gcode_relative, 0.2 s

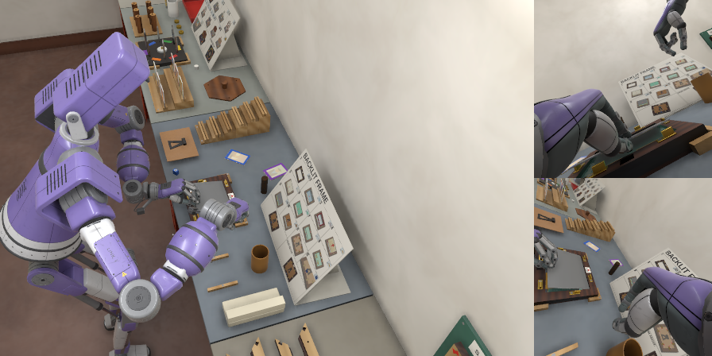R 460 -216 183, 7 7 -100, 70 71 9, 5, tips 15 32 125, 16 61 125, 6 43 74, -10 40 66. L 384 17 48, 73 -26 -63, -64 3 -77, 2, tips 14 -33 126, 20 -49 125, 4 -51 124, -13 -51 121. Base. Camera 218 -1109 1388, 24 64 -73, 95 -31 4

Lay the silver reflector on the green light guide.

T1 G91 G1 X0.0 Y0.0 Z0.0 A0.0 B0.0 C0.0 S4.4
T2 G91 G1 X2.0 Y0.2 Z-0.4 A0.1 B8.6 C0.1 S3.1
T2 M100 (thumb) -0.2 3.4 -0.1
T2 M100 (index) -0.1 -1.9 0.0
T2 M100 (middle) 0.0 -3.7 -0.1
T2 M100 (ring) 0.0 -3.7 -0.1
